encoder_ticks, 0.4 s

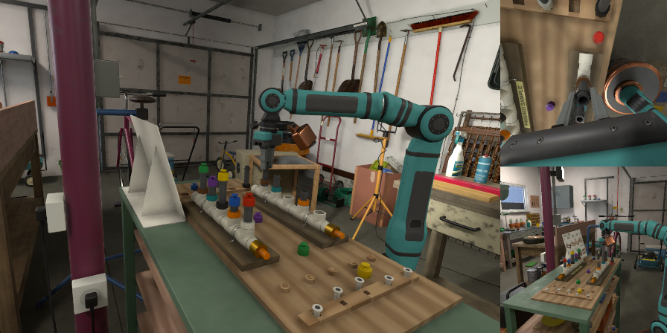R joints 32 -7 97 0 90 -139, 502 -281 154, 0 0 -100, -96 -29 0, 25. Camera 1126 525 376, -55 -80 -22, -83 55 6
2416,1968,3154,2046,3067,466,25

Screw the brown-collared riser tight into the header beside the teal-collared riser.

2417,1968,3154,2050,3065,1108,0
